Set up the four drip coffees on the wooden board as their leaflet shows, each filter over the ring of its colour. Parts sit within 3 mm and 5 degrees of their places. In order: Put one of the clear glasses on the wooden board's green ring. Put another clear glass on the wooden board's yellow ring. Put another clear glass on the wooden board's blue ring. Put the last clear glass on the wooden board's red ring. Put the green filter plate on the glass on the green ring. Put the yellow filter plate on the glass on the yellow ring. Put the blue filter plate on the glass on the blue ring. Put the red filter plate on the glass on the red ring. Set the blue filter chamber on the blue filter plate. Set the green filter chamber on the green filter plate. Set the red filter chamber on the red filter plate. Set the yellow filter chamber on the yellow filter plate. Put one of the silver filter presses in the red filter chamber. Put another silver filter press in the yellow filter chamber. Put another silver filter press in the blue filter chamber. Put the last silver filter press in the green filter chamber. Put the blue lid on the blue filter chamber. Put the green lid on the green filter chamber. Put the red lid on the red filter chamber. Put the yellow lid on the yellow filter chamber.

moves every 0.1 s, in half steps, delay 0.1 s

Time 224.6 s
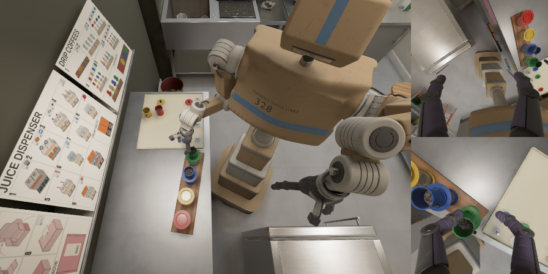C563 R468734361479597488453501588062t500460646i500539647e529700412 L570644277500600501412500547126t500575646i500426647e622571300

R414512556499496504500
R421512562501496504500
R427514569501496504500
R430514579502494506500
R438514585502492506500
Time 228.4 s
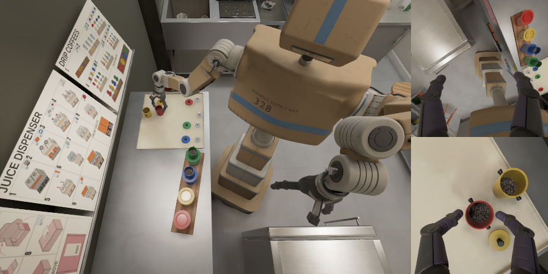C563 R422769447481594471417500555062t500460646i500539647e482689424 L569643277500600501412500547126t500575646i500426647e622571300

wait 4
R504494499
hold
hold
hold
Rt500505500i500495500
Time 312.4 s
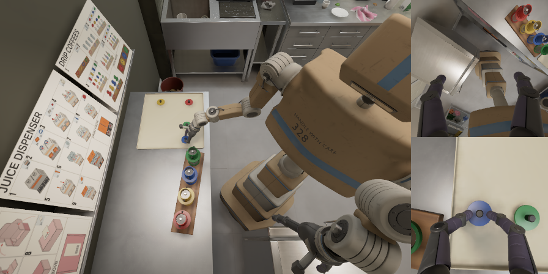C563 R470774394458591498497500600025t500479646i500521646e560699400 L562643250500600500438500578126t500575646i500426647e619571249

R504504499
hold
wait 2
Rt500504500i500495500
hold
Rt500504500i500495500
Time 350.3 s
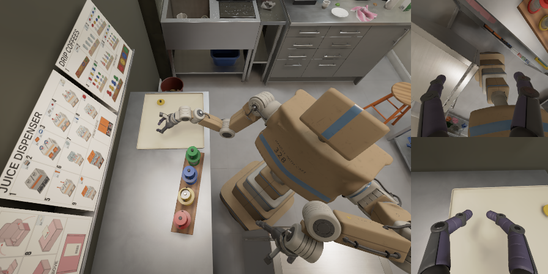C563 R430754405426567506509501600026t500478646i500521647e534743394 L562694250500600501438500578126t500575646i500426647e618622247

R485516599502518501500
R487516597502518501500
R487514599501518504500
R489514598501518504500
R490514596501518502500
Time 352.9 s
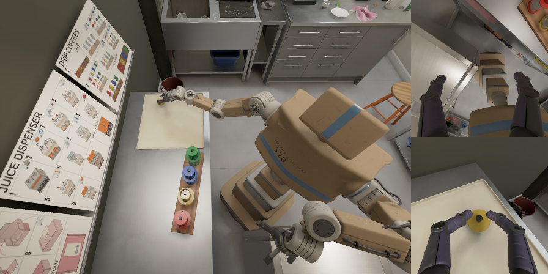C563 R422769468433564536547500588026t500478646i500521647e523729417 L562694250500600500438500578126t500575646i500426647e619622247

R504512499
R504518499
R502516499
R504516499
R504510499
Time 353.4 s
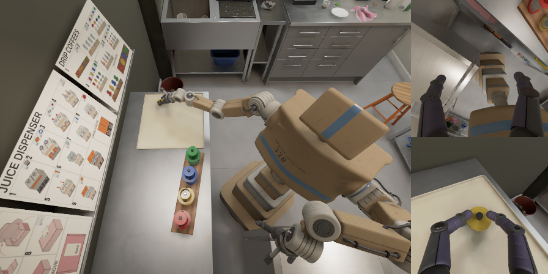C563 R422773468433564536547500588026t500478646i500521647e523729417 L562694250500600500438500578126t500575646i500426647e619622247

R504506499
R502502499
hold
hold
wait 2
Rt500506500i500495500
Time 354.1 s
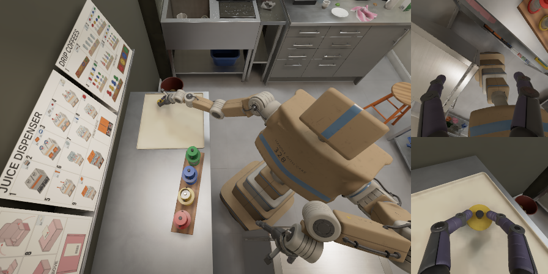C563 R422776468432564536547500588026t500478646i500521647e522729417 L562694250500600500438500578126t500575646i500426647e619622247

hold
Rt500506500i500495500
Rt500506500i500495500
Rt500506500i500495500
Rt500502499i500498499
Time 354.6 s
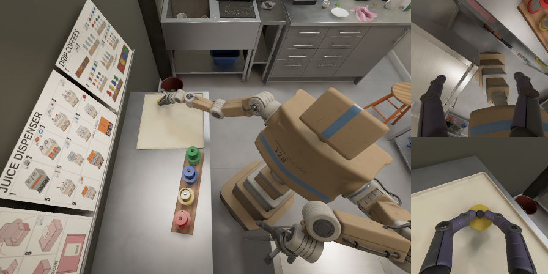C563 R422776468432564536547500588013t500486647i500516647e522729417 L562694250500600500438500578126t500575646i500426647e619622247

Rt500504498i500493497
Rt500505497i500490496
Rt500506497
Rt500506498
hold
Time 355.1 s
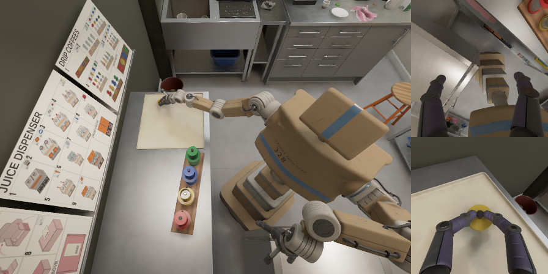C563 R422776468433564536547500588011t500487646i500515647e522729417 L562694250500600500438500578126t500575646i500426647e619622247

hold
R504482499
R505468495
R504462476499496502500
R502458452499492502500
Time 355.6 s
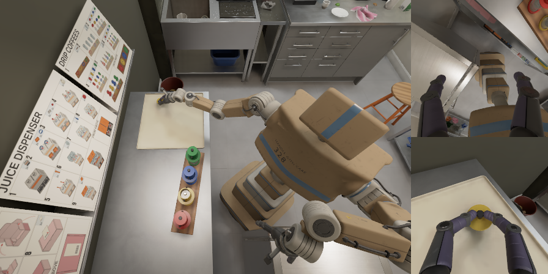C563 R422772467432564536546500589011t500487646i500515647e523729417 L562694250500600500438500578126t500575646i500426647e619622247

R504460429500488500500e517524479
R505466410500484500500e520526474
R507472401500482500500
R509474400500482500500
R510476400500480500500
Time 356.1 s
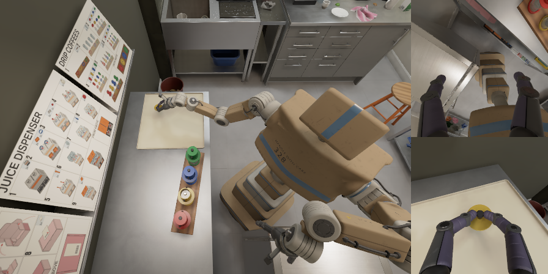C563 R423763445428564526534500594011t500487646i500515647e528736410 L562694250500600500438500578126t500575646i500426647e619622247

R513476401500480500500
R514476399500482500500
R516476398498482501500e513514472
R519476402498480501500
R521476401500480500500
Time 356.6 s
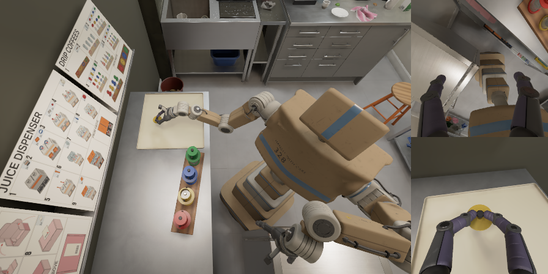C563 R426757417424564513517500598011t500487646i500515647e533742400 L562694250500600500438500578126t500575646i500426647e618622247

R524476403500482500500
R526476404500482500500
R528476403500480500500
R529476405498480501500
R530476403498482499500
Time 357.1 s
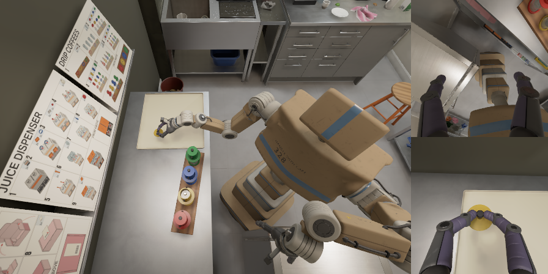C563 R432752393423564502502499600011t500487646i500515647e538745392 L562694250500600500438500578126t500575646i500426647e618622247

R532474404499482498500
R537474405500482500500
R537476407500480500500
R538476411500480500500
R542476408498480501500
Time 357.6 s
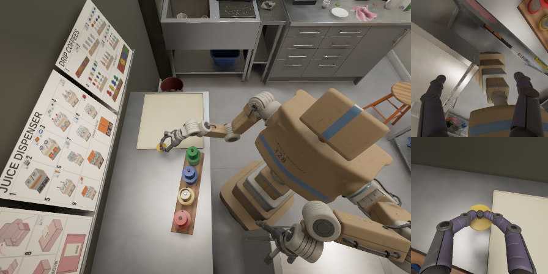C563 R442745364425564487483500598011t500487646i500515647e540746388 L562694250500600500438500578126t500575646i500426647e618622247

R544476408498482501500
R545474411500482500500
R547474413500480500500e493494473
R550474410500480500500
R553474411499480498500
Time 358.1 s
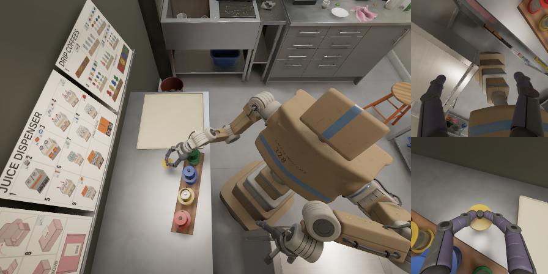C563 R452740341427564475468500595011t500487646i500515647e538745386 L562693250500600500438500578126t500575646i500426647e618622247

R552474416498480499500
R554474415498480501500
R556474417500480500500
R554476423500480500500
R552480430499482498500
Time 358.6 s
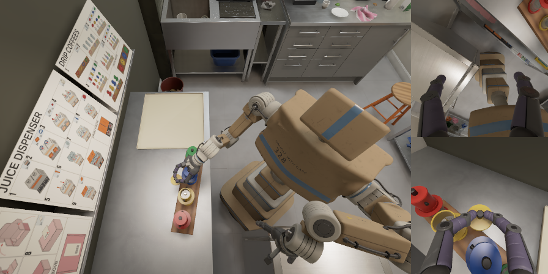C563 R468733315433564462450500586011t500487646i500515647e535743378 L562694249500600500438500578126t500575646i500426647e618622247

R546484440499484498500
R537490453500486500500
R527500470498490501500
R516506483498494501500
hold
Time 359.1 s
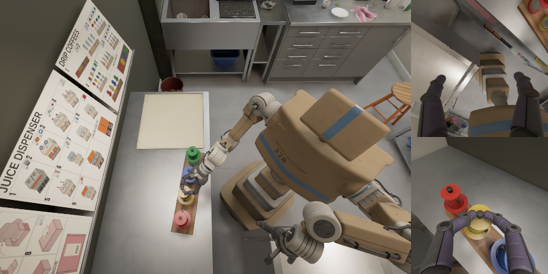C563 R478731302439564454439500580011t500487646i500515647e535742371 L562694249500600501438500578126t500575646i500426647e618622247

hold
hold
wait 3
R501498502
hold
hold
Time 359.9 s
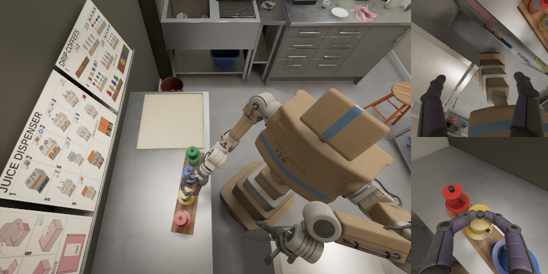C563 R478732301439564453439500579011t500487646i500515647e536742371 L562694249500600501438500578126t500575646i500426647e618622247

hold
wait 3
R502506501
R504514501
R502516501
R502514501
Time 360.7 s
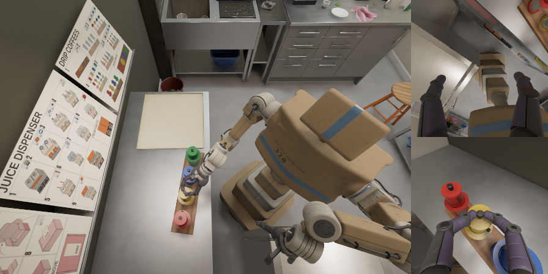C563 R478734301439564453439500579011t500487646i500515647e536742373 L562694249500600501438500578126t500575646i500426647e618622247

R502508499
R502504499
hold
hold
hold
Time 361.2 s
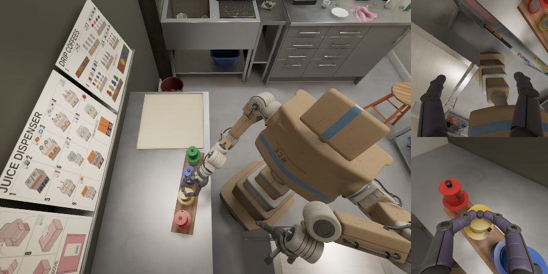C563 R478737301439564453439500579011t500487646i500515647e535743376 L562694249500600501438500578126t500575646i500426647e618622247

R502496501t500503499i500495498
R502494501t500501500i500499500
Rt500498500i500502500
Rt500496500i500504500
Rt500493500i500505500
hold
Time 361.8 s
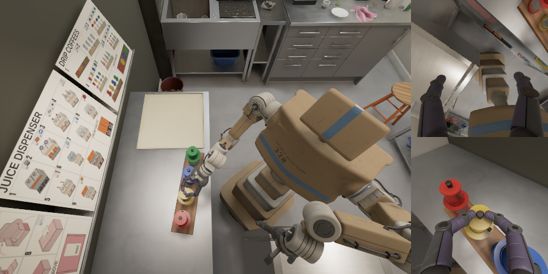C563 R478736301439564453439500579017t500484646i500518647e535743375 L562694249500600501438500578126t500575646i500426647e618622247

Rt500497500i500501500
hold
hold
R502482501t500489500i500511500
R503464497t500477500i500523500
R511452478499494502500e503488449
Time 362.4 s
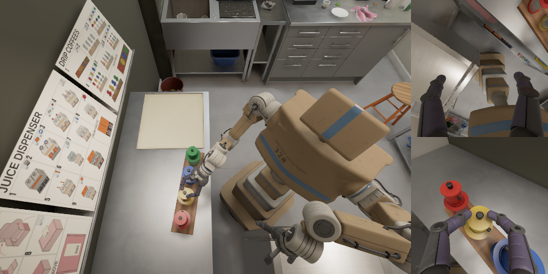C563 R478734301439564453439500579035t500473647i500525647e536742374 L562694250500600500438500578126t500575646i500426647e618622247

R524452456497486505500t500488499e504486447
R540466433493480506500e502488460
R555482421494476508500e500492477
R569492424492478508500e497494490
R578498429491478506500e491494498
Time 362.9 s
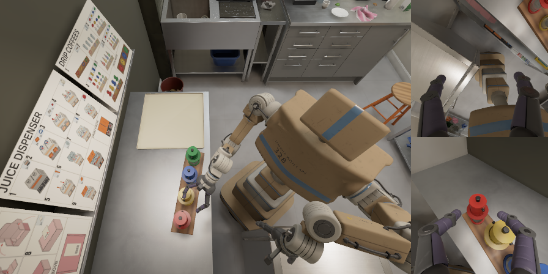C563 R488726285444559441427499569069t500457646i500543647e536740364 L562694249500600500438500578126t500575646i500426647e618622247

R589498437491480505500
R592498442491484505500
R588500443493488504500
R583504445495490503500
R566506453496494501500
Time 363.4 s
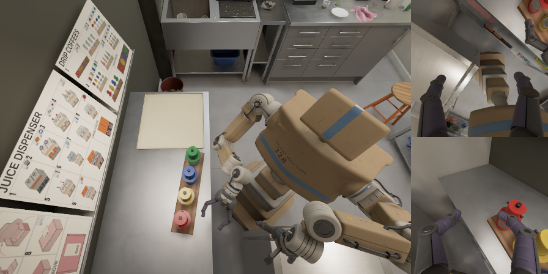C563 R509725269450552431419500559070t500457646i500543647e525733363 L562694249500600500438500578126t500575646i500426647e618622247

R550508464498496499500
R535510474498496499500
R523510486
R509506495
hold
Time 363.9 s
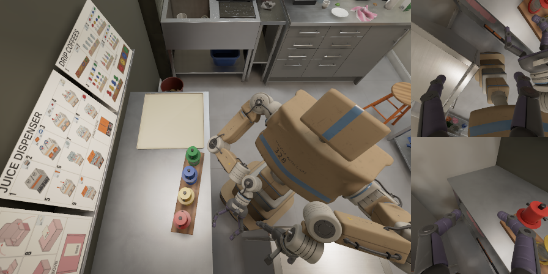C563 R521728259451550428417500556070t500457646i500543647e519724357 L562694249500600501438500578126t500575646i500426647e618622247

hold
hold
hold
hold
hold
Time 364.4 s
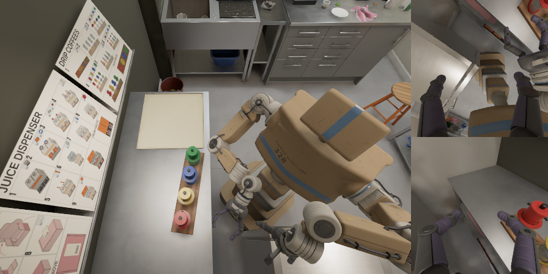C563 R521728259452550428417500556070t500457646i500543647e519724357 L562694249500600501438500578126t500575646i500426647e618622247

hold
hold
hold
hold
hold
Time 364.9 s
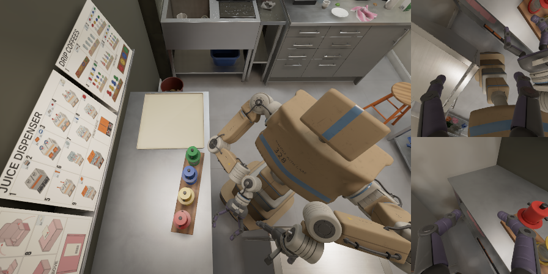C563 R521728259452550428417501556070t500457646i500543647e519724357 L562694249500600501438500578126t500575646i500426647e618622247

done
